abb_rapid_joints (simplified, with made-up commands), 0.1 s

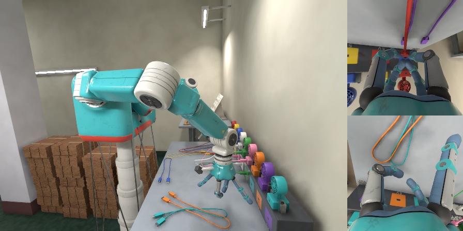R joints 85 45 -113 83 101 -51 -17, 495 -244 61, -1 1 -100, 39 92 0, 13, tips 0 -13 111, 90 0 114, 0 13 111, -92 0 112. L joints 76 55 -117 112 22 -72 88, 477 354 62, 61 37 -71, -79 40 -47, 7, tips 0 16 121, 17 0 122, 0 -4 116, -6 0 117. Torso joints 518. Base. Camera 466 -827 465, -22 96 -19, 97 22 -5
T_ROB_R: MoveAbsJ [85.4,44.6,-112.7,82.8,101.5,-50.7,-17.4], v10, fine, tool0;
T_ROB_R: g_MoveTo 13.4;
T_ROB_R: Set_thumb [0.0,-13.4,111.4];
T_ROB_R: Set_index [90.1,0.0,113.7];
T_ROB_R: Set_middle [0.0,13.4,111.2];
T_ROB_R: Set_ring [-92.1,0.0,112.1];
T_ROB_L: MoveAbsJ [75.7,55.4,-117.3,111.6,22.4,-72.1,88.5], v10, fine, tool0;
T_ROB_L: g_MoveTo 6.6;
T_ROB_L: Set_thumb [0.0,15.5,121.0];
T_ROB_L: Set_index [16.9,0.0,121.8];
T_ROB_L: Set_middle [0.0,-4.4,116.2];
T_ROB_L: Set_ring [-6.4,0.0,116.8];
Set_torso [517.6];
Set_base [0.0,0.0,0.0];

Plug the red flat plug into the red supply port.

T_ROB_R: Set_thumb [0.0,-12.8,111.8];
T_ROB_R: Set_index [93.7,0.0,110.5];
T_ROB_R: Set_middle [0.0,13.7,111.4];
T_ROB_R: Set_ring [-95.4,0.0,109.0];
T_ROB_L: MoveAbsJ [75.4,57.6,-118.3,111.0,12.4,-61.2,84.7], v150, fine, tool0;
T_ROB_L: g_MoveTo 0.0;
T_ROB_L: Set_thumb [0.0,0.4,112.6];
T_ROB_L: Set_index [-7.3,0.0,107.3];
T_ROB_L: Set_middle [0.0,4.4,109.3];
T_ROB_L: Set_ring [4.5,0.0,109.8];
Set_base [-0.1,0.0,0.0];
